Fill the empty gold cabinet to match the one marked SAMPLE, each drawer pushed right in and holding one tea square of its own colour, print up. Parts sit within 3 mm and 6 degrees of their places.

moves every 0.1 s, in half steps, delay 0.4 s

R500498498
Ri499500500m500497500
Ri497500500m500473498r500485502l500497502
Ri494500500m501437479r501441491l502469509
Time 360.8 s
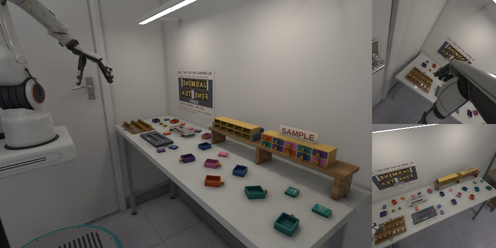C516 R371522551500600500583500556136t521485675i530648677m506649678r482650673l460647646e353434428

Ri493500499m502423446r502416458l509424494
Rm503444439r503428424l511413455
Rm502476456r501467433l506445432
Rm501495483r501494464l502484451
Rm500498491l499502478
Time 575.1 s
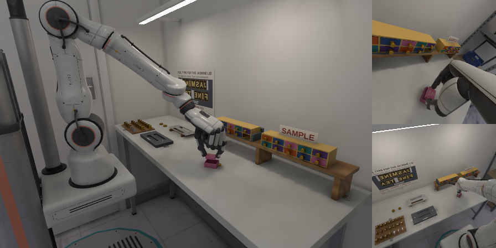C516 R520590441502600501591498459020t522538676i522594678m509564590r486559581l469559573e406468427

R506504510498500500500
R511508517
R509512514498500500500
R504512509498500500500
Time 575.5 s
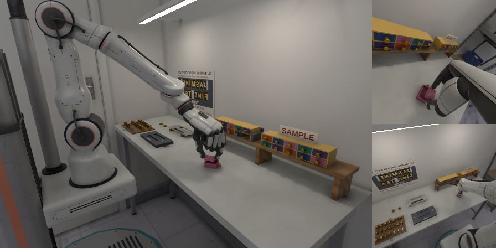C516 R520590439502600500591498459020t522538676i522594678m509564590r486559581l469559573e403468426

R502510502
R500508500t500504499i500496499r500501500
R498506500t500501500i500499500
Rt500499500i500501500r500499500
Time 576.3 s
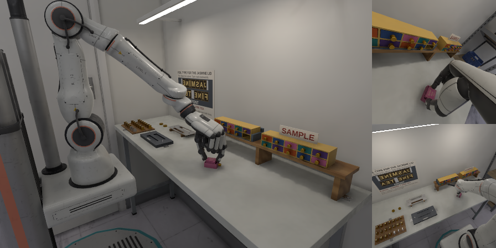C516 R521594442502600499591497459020t522537676i522594678m509564590r486560581l469559573e409468428

R500498500m500499507r500500505l500498505
R500498500m500500508r500499505
Ri500502500m499500509r500498509l501497505
Rm499499508l501498504
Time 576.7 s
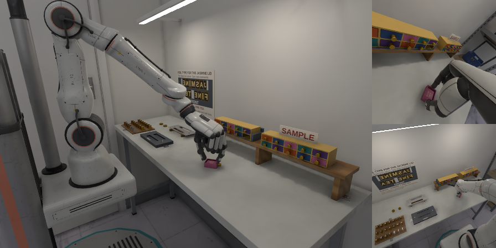C516 R521593442503600499591497459024t521535676i522597678m509564590r486559581l469559573e408468428

R500498500500498500500r500500506l501498504
R500490498502490500500m500500503r499500503l501500503
R500484498504484499500m500500502
R501484496504478499500i499499500l500501502
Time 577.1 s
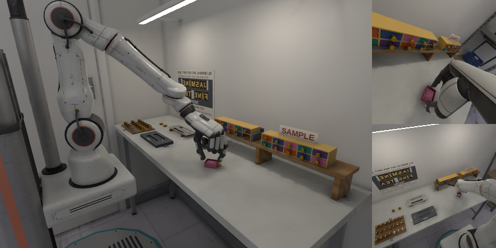C516 R521593442503600499591497459030t521531676i522602678m509563600r486557589l469556579e408468428

R501490496506476499500
R503494497506478499500
R502498498504480499500
R500500498504480499500
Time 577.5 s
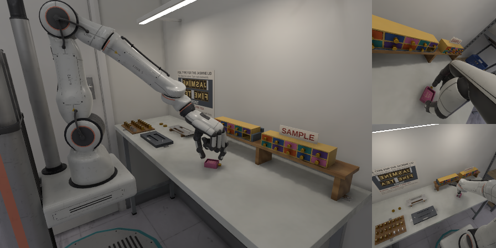C516 R521591442503600501595498468030t521531676i522603678m509562605r486557593l470555583e406468427

R500500498504482499500
R500500498504486501500
R502500498504486501500
R503498497504486499500
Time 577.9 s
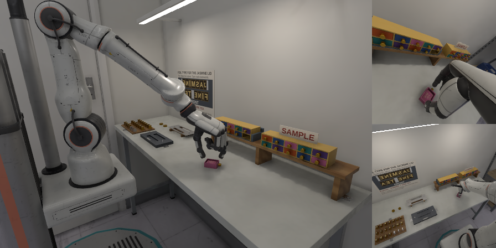C516 R522590442503600505599498484029t521531676i521603678m509562605r486557594l469555584e403468427

R502498498504486499500
R500500498504486501500
R502500498504484501500
R502498500504482499500
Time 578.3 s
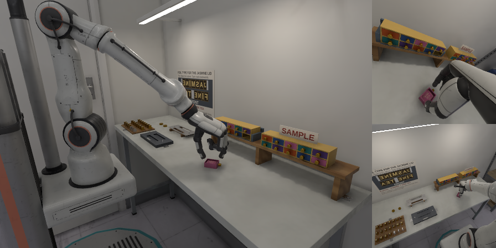C516 R522591442502600508600499496029t521531676i521603678m509562605r486557594l469556584e403468427

R502498498504482499500
R502498498506480501500
R504498499506478501500
R505500497508470502500
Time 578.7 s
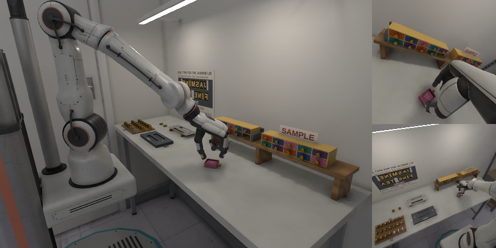C516 R523590441501599510600499508029t521531676i521603678m509562605r486557594l469556584e405468428

R505502495509462504500
R510500494511450505500
R512502494513438507500
R513502495512430511500
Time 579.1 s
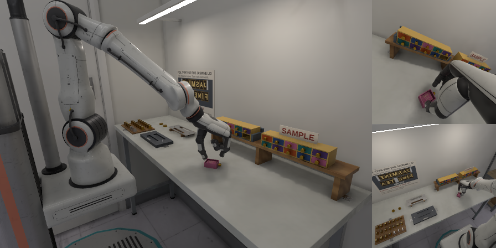C516 R523590441498599514597499524029t521531676i521603678m509562605r486557594l469556584e409468428

R513504495511424515500
R511514496511432517500
R509526496507446516500
R504530499504466511500
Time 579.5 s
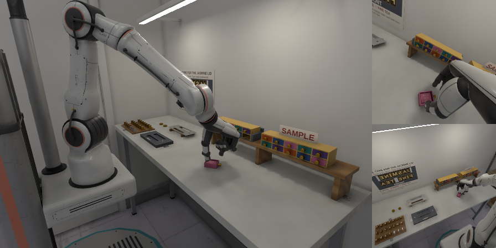C516 R525590441487597519579499561029t521531676i521603678m509562605r486557594l469556584e425469424

R500530500
R498522500500498502500t500505501i500493500
R498508500500500500500t500511501i500488500
Rt500511500i500488500
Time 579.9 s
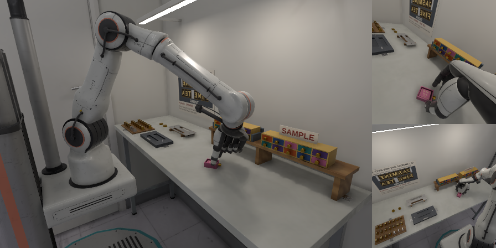C516 R527594440470594514543500590029t521531676i521603678m509562605r486557594l469556584e449478418

Rt500503499i500496499
Rt501508497i502491497m500500497r500501497l501500498
Rt501514496i502485495m500500495r500500496l501501496
Rt502517496i502484496r500500496
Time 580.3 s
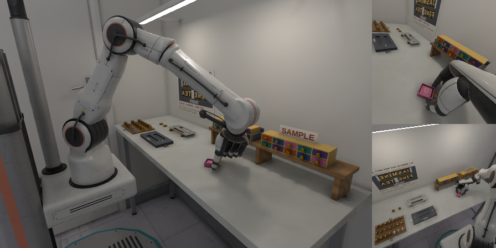C516 R527598440468594514540500591021t521537677i521596679m509562605r486557594l469556584e454481417

Rt502518496i502484496m500500495r500500496l501501496
Rm500500496r500501496l501501497
Rm500500496r500501496l501501497
Rm500500496r500501496l500501497
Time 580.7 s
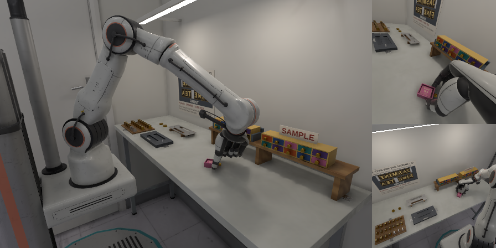C516 R527598440469594514541500591019t521537676i522594678m509562601r486557591l470556581e454481417

Rm500500496r500501496l500501497
Rm500500496r500501496l500501497
R498490500m500500496r500501496l500501497
R498476500
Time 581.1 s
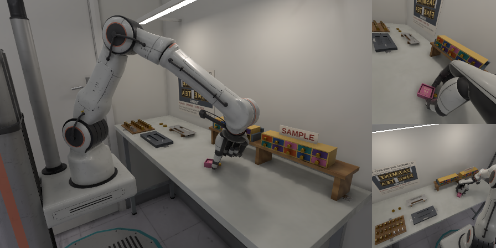C516 R527598440469594514541500591019t522538676i522594678m509562596r486558586l470558577e454481417

R502462500500514500500m500502498r500502498l500501498
R506454501500534500500
R510456500500554500500
R514460501502574500500m500501499r499502499
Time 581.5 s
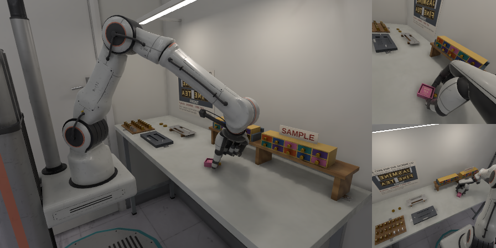C516 R527596440469594514541500591019t522538676i522594678m509562591r486559581l469559573e454481418

R516462502502584500500
R516462502500586498500
R514464503498580498500
R512470503498570498500
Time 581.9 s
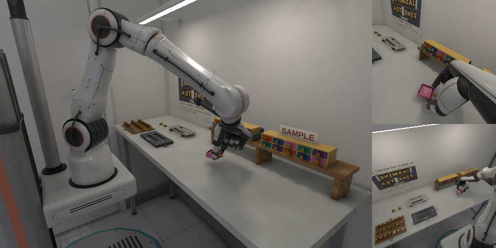C516 R529587441474594523567501574020t522538676i522594678m509564590r486560580l469560572e444476419

R509476504498558498500
R507480504498548500500
R505486503498538500500
R505490503496532499500
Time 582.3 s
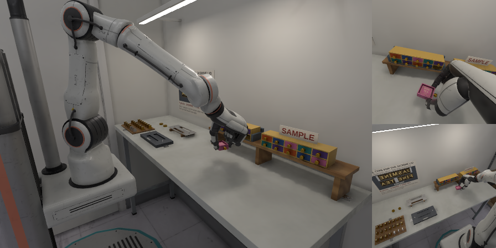C516 R534580442491593535598501522020t522538676i522594678m509564589r486561579l469560572e423469424

R505492503498528500500
R505492503498524500500
R503496503498522500500
R503498503498522500500
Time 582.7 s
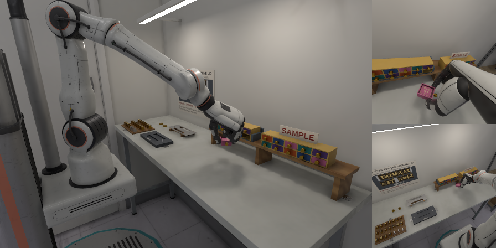C516 R536576442504593536599501487020t522538676i522594678m509564589r486561579l469560572e411468427

R504498501500522500500
R506496501500520500500
R504498501500520500500
R503498503500522500500
